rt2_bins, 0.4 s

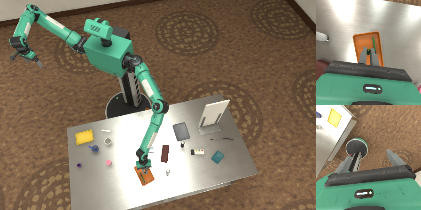R 428 -387 1413, 0 0 -100, 0 -100 0, 110. L 708 599 884, 37 24 -90, 55 -83 0, 11. Base. Camera 1015 857 2642, -45 -20 -87, -41 91 -1

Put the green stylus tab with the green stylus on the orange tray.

0 128 128 128 128 128 128 0 119 126 112 128 128 128 238 128 128 128
